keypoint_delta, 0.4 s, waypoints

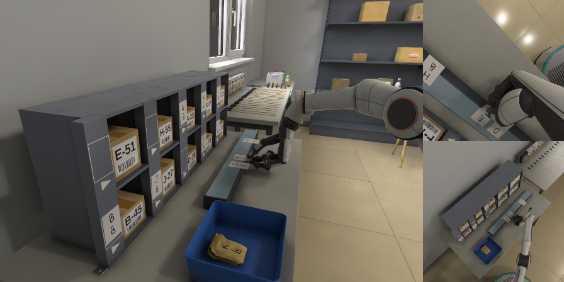R 173 430 932, -86 48 19, 48 88 -9, 0, tips 21 54 177, 34 73 178, 9 77 178, -14 57 94, -30 56 84. Base. Camera 485, 0 36 93, 100 -1 0

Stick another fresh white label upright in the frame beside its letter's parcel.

R496483502501503499497495500t500501500i500500500m499500500r500500498l501500499 B500500500
